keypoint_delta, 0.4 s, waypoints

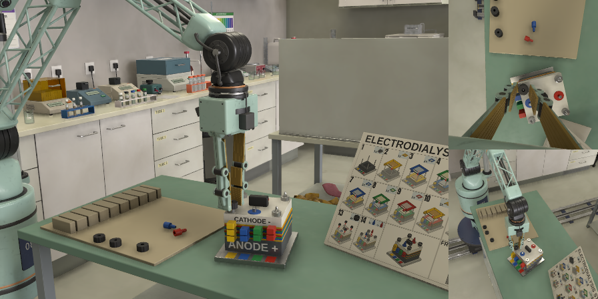R 4 402 1187, 0 100 0, 64 0 77, 35. Base. Camera 1397, -1 23 97, 100 3 0

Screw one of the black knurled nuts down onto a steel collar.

R500500500500500521500500480 B500500500
